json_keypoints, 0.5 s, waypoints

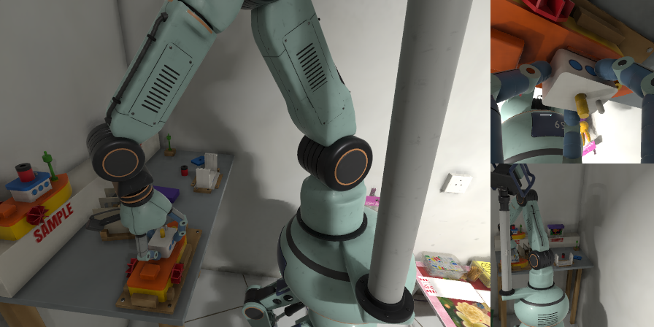R 321 126 77, -10 -22 -97, 1 -97 22, 47, tips 0 -30 145, 28 16 146, -28 16 146. Base. Camera 111 515 495, 8 -88 -46, -99 -11 5
{"arm": {"points": [333.0, 152.9, 192.9, 320.7, 158.6, 69.1, 321.2, 93.5, 84.1], "thumb": [0.0, -30.1, 145.4], "index": [28.0, 15.9, 146.0], "middle": [-27.6, 15.9, 145.7]}, "base": [0.0, 0.0, 0.000]}

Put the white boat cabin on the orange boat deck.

{"arm": {"points": [333.8, 152.8, 191.0, 321.6, 163.5, 66.0, 322.2, 88.4, 83.3], "thumb": [0.0, -36.8, 145.6], "index": [32.9, 19.0, 146.3], "middle": [-32.7, 19.0, 146.1]}}
